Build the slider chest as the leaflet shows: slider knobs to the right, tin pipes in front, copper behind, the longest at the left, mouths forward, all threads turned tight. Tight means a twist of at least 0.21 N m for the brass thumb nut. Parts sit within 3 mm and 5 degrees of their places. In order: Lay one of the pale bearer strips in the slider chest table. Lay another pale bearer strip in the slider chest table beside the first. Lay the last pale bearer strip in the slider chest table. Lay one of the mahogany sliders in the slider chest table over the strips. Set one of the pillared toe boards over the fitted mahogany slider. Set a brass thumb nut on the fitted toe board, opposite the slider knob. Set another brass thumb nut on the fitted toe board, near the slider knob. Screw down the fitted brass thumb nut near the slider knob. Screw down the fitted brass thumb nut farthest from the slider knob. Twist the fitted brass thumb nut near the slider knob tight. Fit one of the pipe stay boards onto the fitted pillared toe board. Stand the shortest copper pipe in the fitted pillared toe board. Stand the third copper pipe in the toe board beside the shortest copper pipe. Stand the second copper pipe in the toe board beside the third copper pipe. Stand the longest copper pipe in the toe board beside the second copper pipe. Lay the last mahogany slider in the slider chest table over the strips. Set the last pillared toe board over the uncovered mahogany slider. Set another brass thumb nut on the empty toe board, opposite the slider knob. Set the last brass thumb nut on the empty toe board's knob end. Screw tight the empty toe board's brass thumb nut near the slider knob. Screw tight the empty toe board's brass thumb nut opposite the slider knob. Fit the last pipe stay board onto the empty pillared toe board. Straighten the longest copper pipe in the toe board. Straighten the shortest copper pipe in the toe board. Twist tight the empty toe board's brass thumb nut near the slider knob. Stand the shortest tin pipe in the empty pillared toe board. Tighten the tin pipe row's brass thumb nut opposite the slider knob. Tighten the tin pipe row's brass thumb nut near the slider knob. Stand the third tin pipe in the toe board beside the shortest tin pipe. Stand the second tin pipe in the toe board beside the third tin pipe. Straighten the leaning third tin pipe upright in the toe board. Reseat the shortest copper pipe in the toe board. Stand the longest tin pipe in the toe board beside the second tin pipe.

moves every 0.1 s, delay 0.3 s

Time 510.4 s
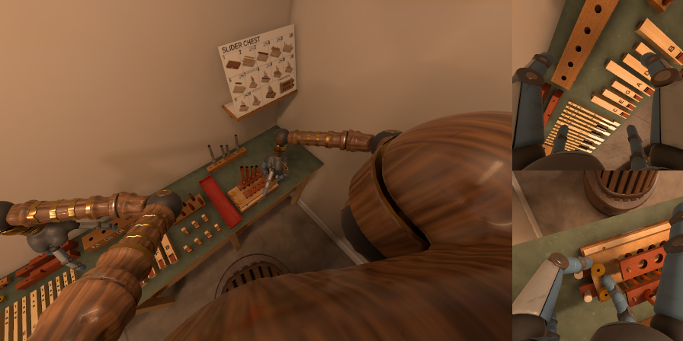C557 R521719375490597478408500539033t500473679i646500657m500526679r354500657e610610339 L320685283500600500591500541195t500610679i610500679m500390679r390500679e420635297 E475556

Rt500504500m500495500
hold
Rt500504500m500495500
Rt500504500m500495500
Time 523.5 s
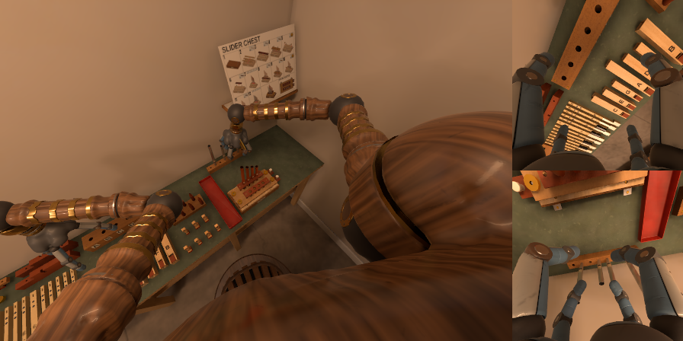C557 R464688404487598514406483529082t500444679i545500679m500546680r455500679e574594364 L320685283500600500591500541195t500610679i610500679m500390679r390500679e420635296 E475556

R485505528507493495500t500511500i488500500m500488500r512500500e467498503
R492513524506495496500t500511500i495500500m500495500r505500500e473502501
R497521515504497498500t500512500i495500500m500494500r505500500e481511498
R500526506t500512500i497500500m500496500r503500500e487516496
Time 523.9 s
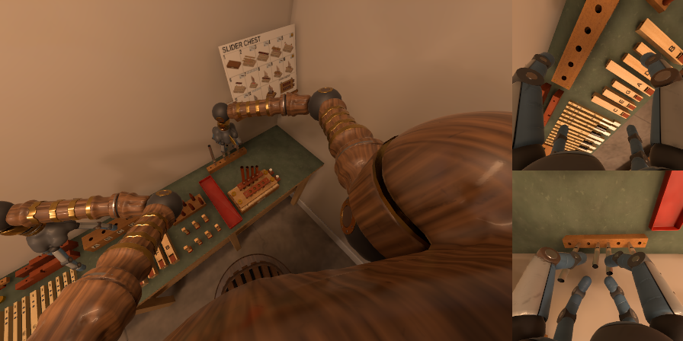C557 R453689417493597525402489515050t500461679i530500679m500531679r470500679e556591368 L320685283500600500591500541195t500610679i610500679m500390679r390500679e421635296 E475556

R502526501t500506497i487500495m500487495r513500495
R502522499501500500500t500501500i499500500m500498500r502500500
R501513498t500501500i501500500m500501500r499500500
R501504498t500502502i505500502r495500502
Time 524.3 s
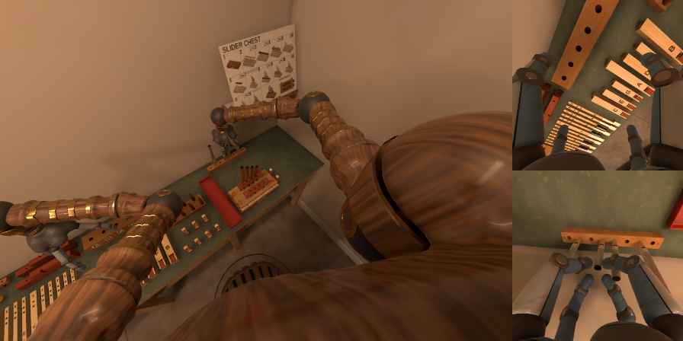C557 R452699423495596528401492511029t500475679i523500679m500524679r476500679e548594368 L320685283500600500591500541195t500610679i610500679m500390679r390500679e421635296 E475556

R501499499
hold
hold
hold
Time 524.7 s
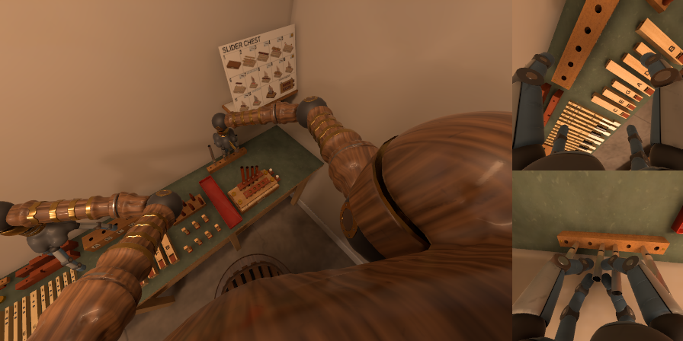C557 R452704423495596529401492511026t500477679i522500679m500522679r478500679e546598367 L320685283500600500591500541195t500610679i610500679m500390679r390500679e421635296 E475556

hold
R501499499
hold
hold
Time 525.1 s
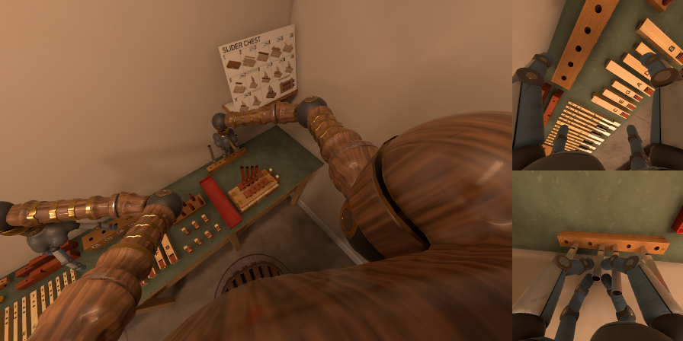C557 R452704423495596529401492511026t500478679i523500679m500523679r477500679e546598367 L320685283500600500591500541195t500610679i610500679m500390679r390500679e421635296 E475556

hold
Rt500501500r501500500
Rt500506500i495500500m500495500r505500500
hold
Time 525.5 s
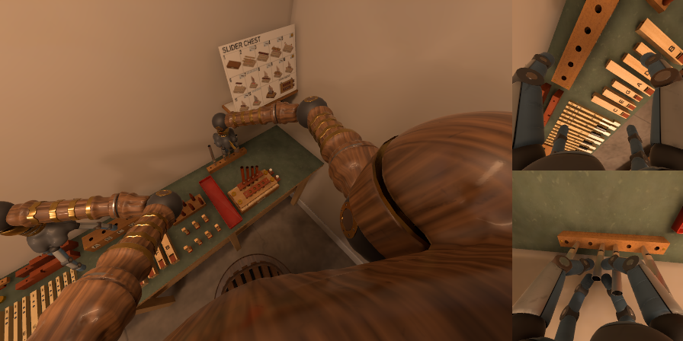C557 R452704423495596529401492511026t500478679i523500679m500523679r477500679e546598367 L320685283500600500591500541195t500610679i610500679m500390679r390500679e421635296 E475556

Rt500506500i495500500r505500500
Rt500506500i495500500m500495500r505500500
Rt500506500i495500500m500495500r505500500
Rt500502498i497500498m500497498r503500498
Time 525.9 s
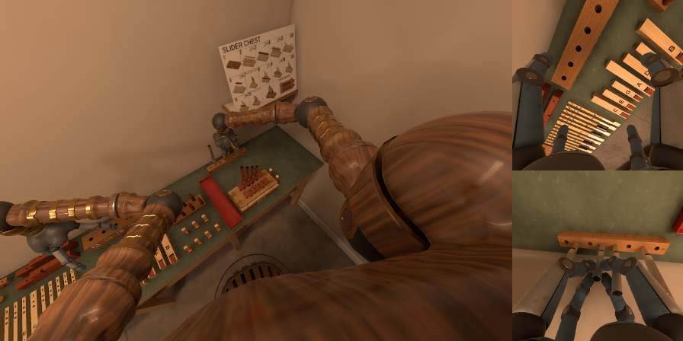C557 R452704423495596529401492511018t500482679i520500679m500520679r480500679e546598367 L320685283500600500591500541195t500610679i610500679m500390679r390500679e421635296 E475556

Rt500504496i493500495m500492495r508500495
Rt500507494i489500493m500488492r512500492
R501491499t500508495i488500493m500488493
R502479499i489500494r511501494
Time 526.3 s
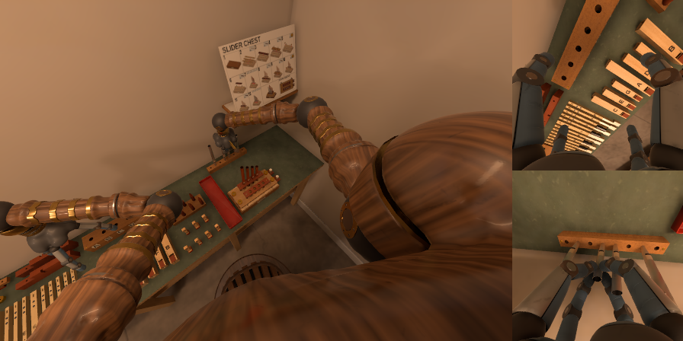C557 R452704423495596529401492511014t500485680i517500680m500518680r483500680e546598367 L320685283500600500591500541195t500610679i610500679m500390679r390500679e421635296 E475556

R507471496501500499500e509484504
R513470489502500499500e514481505
R520475480502500499500e521484503
R524484470501500499500e526491500
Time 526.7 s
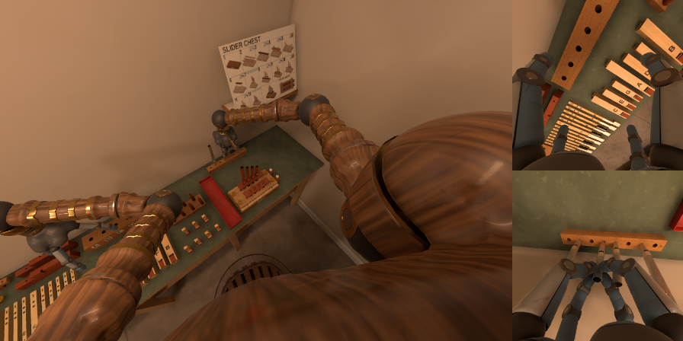C557 R452700423495596529401492511012t500486678i516500678m500517678r484500678e548596367 L320685283500600500591500541195t500610679i610500679m500390679r390500679e421635296 E475556

R528490465e529495498
R531492464499500500500e533496496
R535489466e536495494
R537486469498500500500e537491493
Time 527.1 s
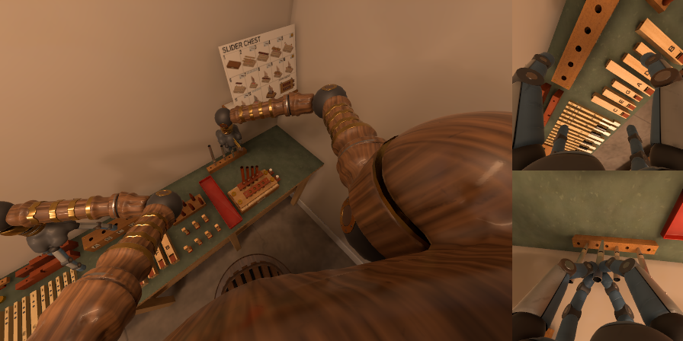C557 R461689413497595532401493511012t500486678i516500678m500517678r484500678e559588369 L320685283500600500591500541195t500610679i610500679m500390679r390500679e421635296 E475556

R539483472e537487492
R540481474
R540480475
R540480475
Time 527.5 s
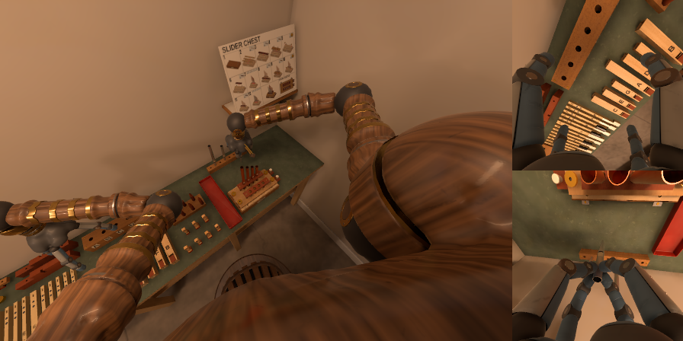C557 R474684400496595531401492511012t500486678i516500678m500517678r484500678e576585366 L320685283500600500591500541195t500610679i610500679m500390679r390500679e420635296 E475556

R539482474e536485485
R536484472e534486484
R530489468499499500500e527489485
R523495462
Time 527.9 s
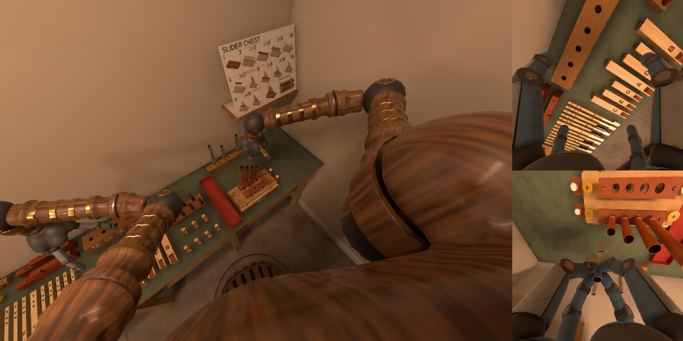C557 R493675388496595531401492511012t500486678i516500678m500517678r484500678e594579360 L320685283500600500591500541195t500610679i610500679m500390679r390500679e420635296 E475556

R514503457498500500500
R506510455r510502494
R502511466
R500505485
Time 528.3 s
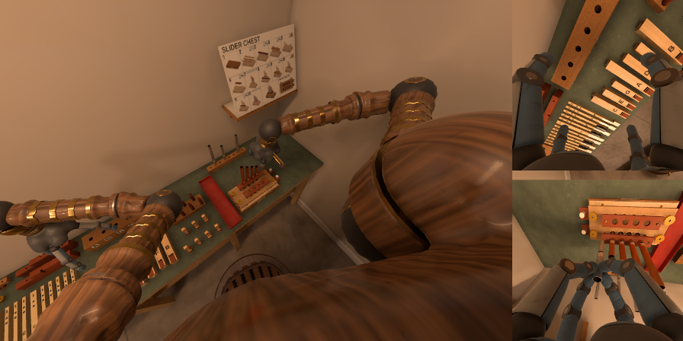C557 R505671373495595530401492510012t500486678i516500678m500517678r484500678e608574352 L319685283500600500591500541195t500610679i610500679m500390679r390500679e420635297 E475556

hold
hold
hold
R500499498
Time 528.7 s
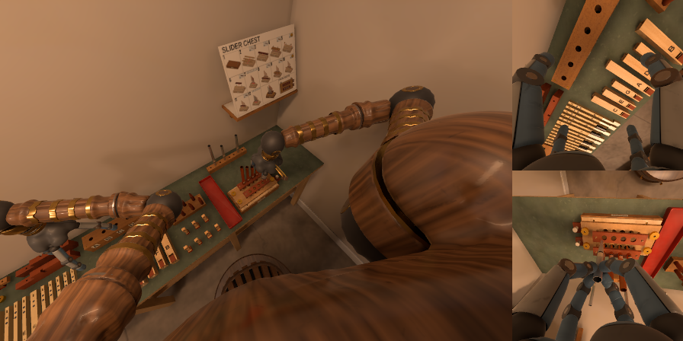C557 R506675362495596529401492510012t500486678i516500678m501517678r484500678e610580350 L320685283500600500591500541195t500610679i610500679m500390679r390500679e420635297 E475556

hold
R499500497
hold
hold
R500500499
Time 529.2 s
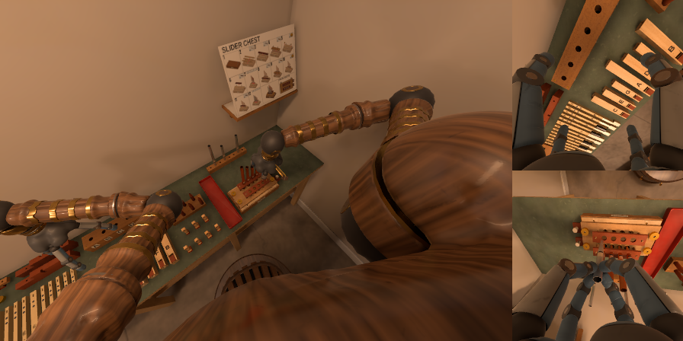C557 R506675362495596529401492510012t500486678i516500678m501517678r484500678e609579350 L320685283500600500591500541195t500610679i610500679m500390679r390500679e420635297 E475556

R501505500497500501500
R501512500495500502500
R501518499t500507497m499488493r510503495
R501522499499500500500e496512500
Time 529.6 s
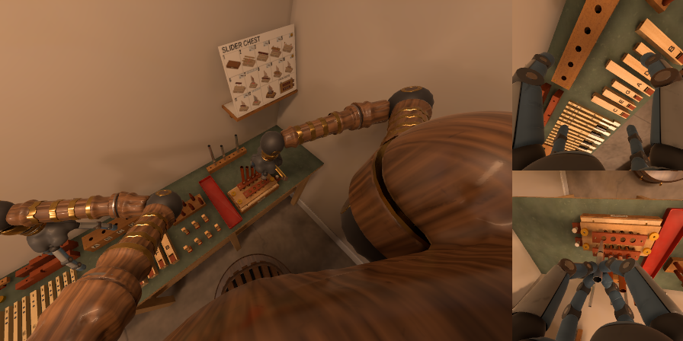C557 R506676362495596528401492510012t500486678i516500678m501517678r484500678e609580351 L320685283500600500591500541195t500610679i610500679m500390679r390500679e420635297 E475556

R500523499e495513501
R499521499e496514500
R499516498e497511500
R500511498e497508500
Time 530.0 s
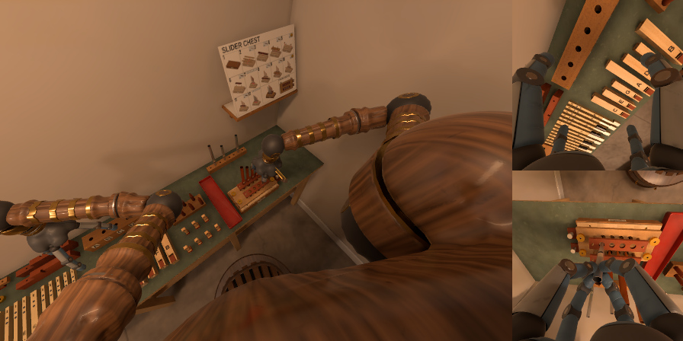C557 R506685362494597524401491511012t500486679i516500678m500518678r484500678e610584349 L319685283500600500591500541195t500610679i610500679m500390679r390500679e420635297 E475556

R500506498e499505500
R500502499e498502501
R500501499e498501501
Re498501501
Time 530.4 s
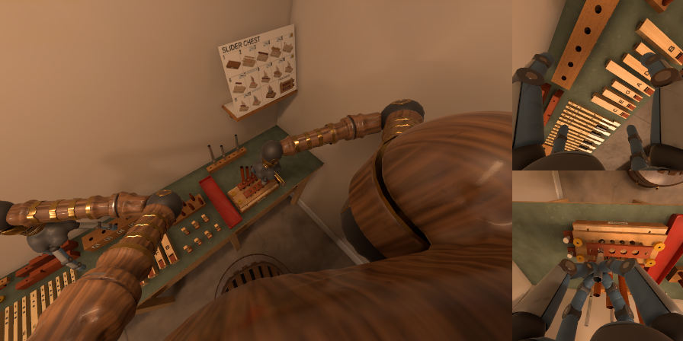C557 R506692362494597524401491511012t500486679i516500678m500518678r484501678e609589349 L320685283500600500591500541195t500610679i610500679m500390679r390500679e420635296 E475556

hold
hold
hold
Rt500503498i494500497m500493497r505501498
Rt500499500i499500500m500499500r501500500
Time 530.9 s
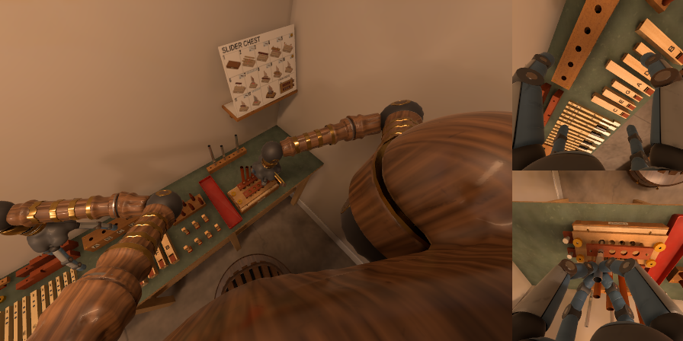C557 R506692362494597524401491511013t500485679i517500678m500518679r483500679e609589349 L320685283500600500591500541195t500610679i610500679m500390679r390500679e420635297 E475556

Ri501500500m500501500r499500500
Rt500499500i502500500m500502500r499500500
Rt500498499i503500499m500502499r498500499
Rt500497500i503500500m500503500r497500500
Rt500493500i505500500m500505500r495500500
Ri503500501m500504501
Rm500501500r498500500
hold
R500495499
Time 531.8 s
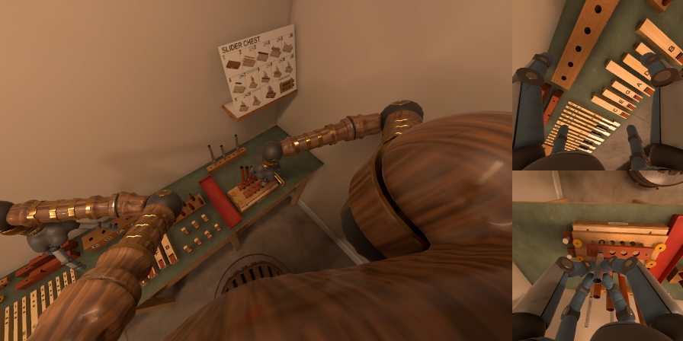C557 R506692362494597524401491511021t500481679i520500678m500522678r480500679e609590349 L320685283500600500591500541195t500610679i610500679m500390679r390500679e420635296 E475556

R500486499
R501477497
R502473495
R507478488i501500500
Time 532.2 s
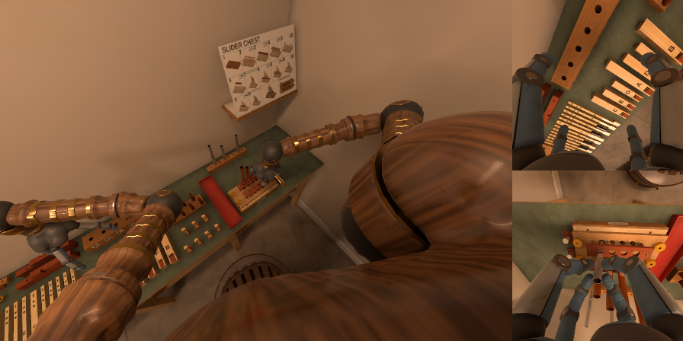C557 R506692362494597524401491511026t500477679i522500679m500523679r478500679e609589349 L320685283500600500591500541195t500610679i610500679m500390679r390500679e420635296 E475556

R516488478e514492491
R517497477e515496490
R509500487e507500495
R502500496
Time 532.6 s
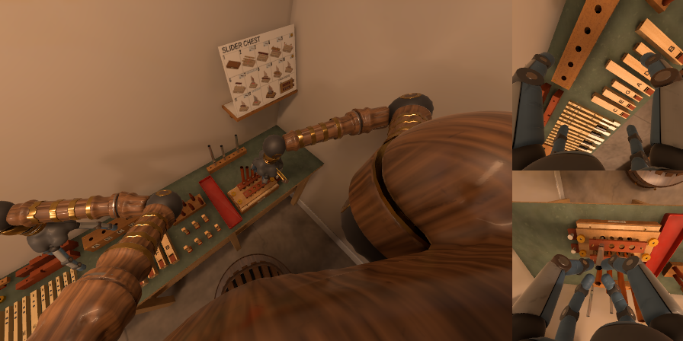C557 R507683361494597524401491511026t500477679i522500679m500523679r478500679e612583348 L320685283500600500591500541195t500610679i610500679m500390679r390500679e420635296 E475556

hold
hold
hold
Rr499500500
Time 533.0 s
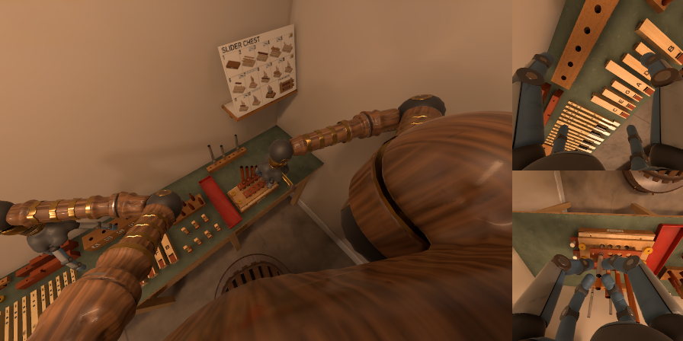C557 R512681354494597524401491511026t500477679i523500679m500523679r478500679e616583345 L319685284500600500591500541195t500610679i610500679m500390679r390500679e420635297 E475556

Rt500491503i512500505m500508503r487500505
Rt500466508i538500509m500534508r461500509
Rt500438506i593500497m500564506r407500497
Rt500436501i600500482m500574498r401500483
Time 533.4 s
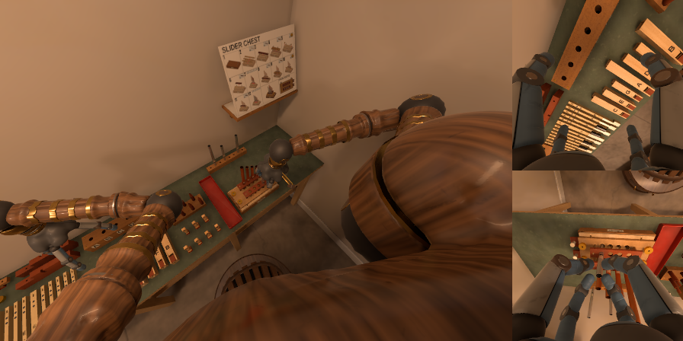C557 R512681354494597524401491511026t500477679i523500679m500523679r477500679e616582345 L320685283500600500591500541195t500610679i610500679m500390679r390500679e420635297 E475556

Rt500448493i575500477m500557492r425500478
Rt500468492i536500482r464500482
Ri516500489r484500489
Ri513500490r491500492
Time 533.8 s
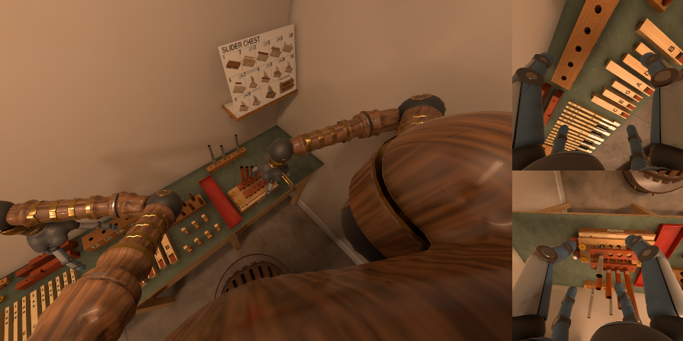C557 R512681354494597524401491511138t500420686i601500684m500578687r399500683e616582345 L319685283500600500591500541195t500610679i610500679m500390679r390500679e420635297 E475556

Ri506500495r490500492
R499499498500501501500t500505500i508500493m500498500
R498503488497504505500t500512500m500492500
R497508476494508509500t500513500m500488500
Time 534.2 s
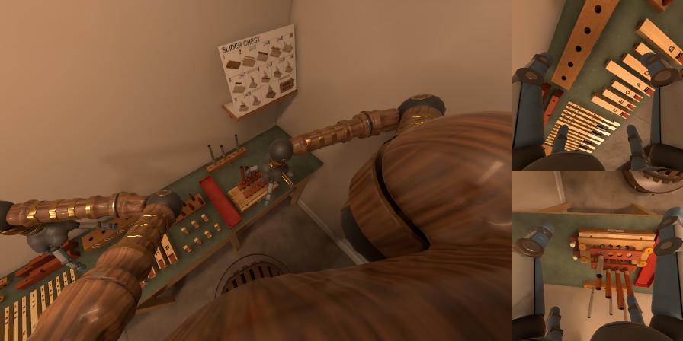C557 R512681354494597524401491511195t500389679i638500664m500609679r363500665e616582345 L319685283500600500591500541195t500610679i610500679m500390679r390500679e420635297 E475556

R495511471492510512500t500511500m500488500
R493511471491510513500t500507500m500488500
R490511472490510512500t500506500m500488500
R488511474490510512500t500505500m500488500
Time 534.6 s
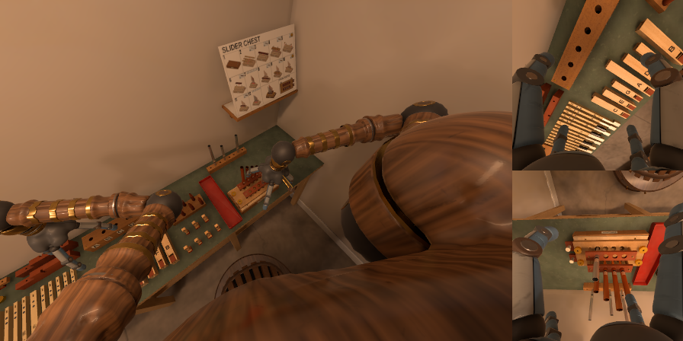C557 R512683349489597520403485518182t500399679i644500660m500601679r354500658e620587340 L320685283500600500591500541195t500610679i610500679m500390679r390500679e420635296 E475556

R485511478489511511500t500506500m500488500
R482511480489511510500t500507500m500488500
R479511481490511507500t500508500m500488500e493529489
R477512482491512503500t500508500m500488500e484532497
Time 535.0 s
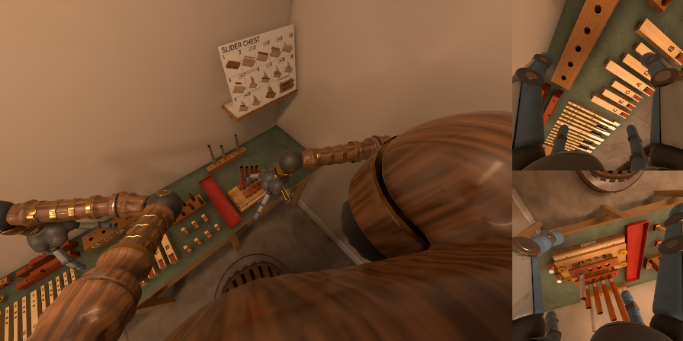C557 R507688338473596510411471536159t500408679i644500660m500587679r354500658e628600327 L319685284500600500591500541195t500610679i610500679m500390679r390500679e420635297 E475556

R474512487494513497500t500508500m500488500
R472511493498513491500t500508500m500488500
R470510498500513488500t500509500m500488500
R469511502501512486500t500509500m500488500
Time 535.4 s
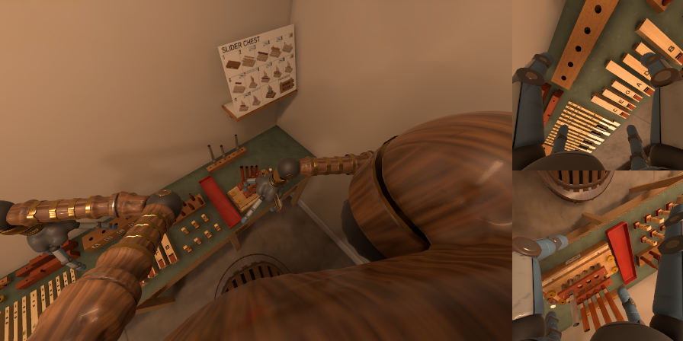C557 R497693330464593501423469556135t500417679i644500660m500573679r354500658e626613321 L319685284500600500591500541195t500610679i610500679m500390679r390500679e420635297 E475556

R470511503503511485500t500510500m500488500
R472510504504511485500t500512500m500488500
R474510505505510485500t500512500m500488500
R476510507506509484500t500512500m500488500
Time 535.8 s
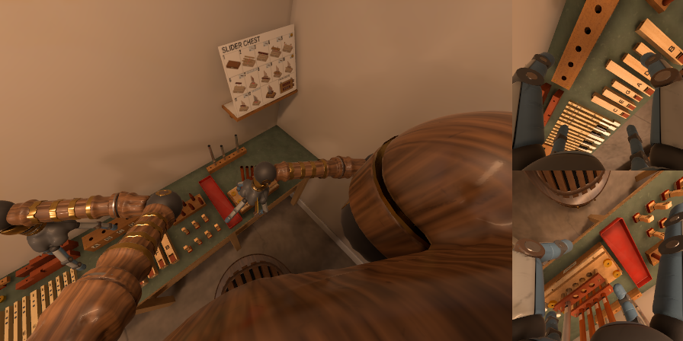C557 R486699329480598504431483571111t500428679i644500659m500559679r354500658e604629331 L319685284500600500591500541195t500610679i610500679m500390679r390500679e420635297 E475556

R481510508506506483500t500512500m500488500
R486510509505503483500t500512500m500487500e442495520
R492514509504501489500t500512500m500487500e460484522
R499519508503500495500t500512500m500493500e481481519
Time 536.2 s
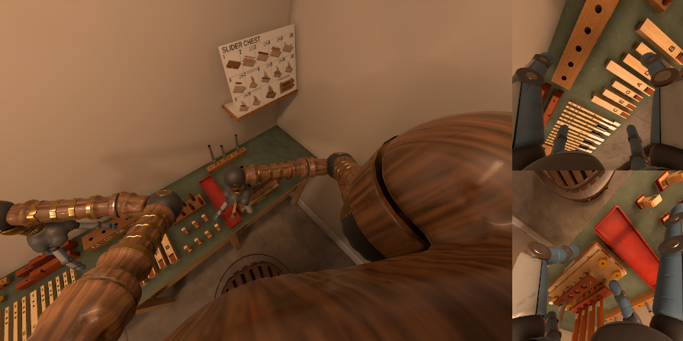C557 R475704332504599511441494580082t500442679i644500659m500545679r354500658e575639339 L320685283500600500591500541195t500610679i610500679m500390679r390500679e420635297 E475556

R504521507t500512500m500494500e493483515
R505519505500500500500t500512500m500496500e498490508
R504517503t500509500m500498500e501498501
R502514501t500506497i501500499m500488495r501500501
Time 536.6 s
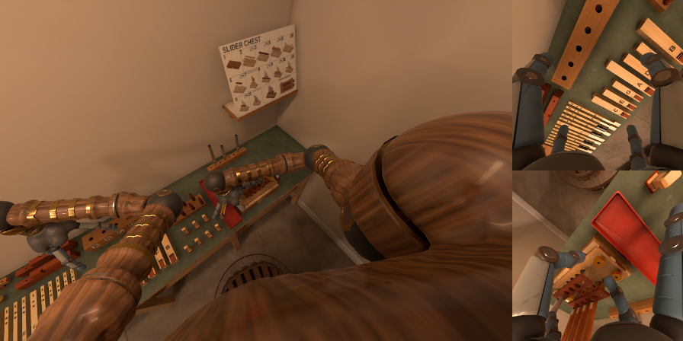C557 R473711336523596516443500582053t500458679i644500659m500531679r354500658e558634347 L320685283500600500591500541195t500610679i610500679m500390679r390500679e421635297 E475556

R501508500t500501500i502500498m500499500r500499500
R501502499t500502499m500497498
Rt500509497i499500500m500490495r503500502
Rt500517492i496500503m500478487r506500505
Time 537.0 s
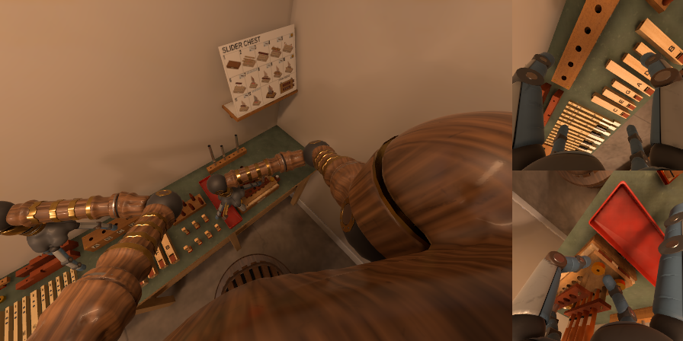C557 R473719338523596516443500582036t500470678i644500660m500526679r354500658e557633349 L320685283500600500591500541195t500610679i610500679m500390679r390500679e420635297 E475556

Ri493500506r509500507
Rt500495504i504500497m499507503r497500498
Rt500493505m499509504
R501499499t500490505i506500495m499513504
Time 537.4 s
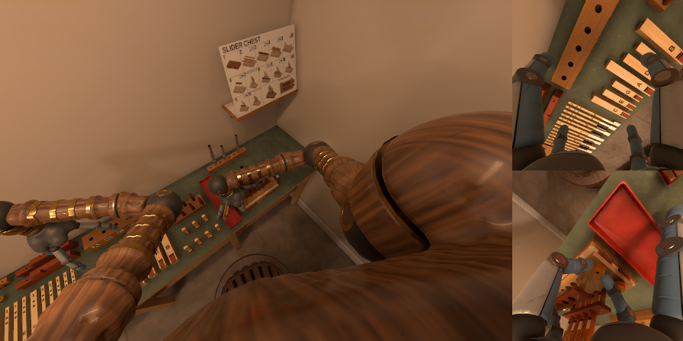C557 R474719338523596516443500582022t500478675i639500664m501520676r360500663e558633348 L320685283500600500591500541195t500610679i610500679m500390679r390500679e421635296 E475556

R501498500500499500500t500494502i506500495m500509502
R501497500500498500500t500498500m500503501r495500496
R501497500500497500500t500501499m500499500r495500496
R501499500500496500500r495500496
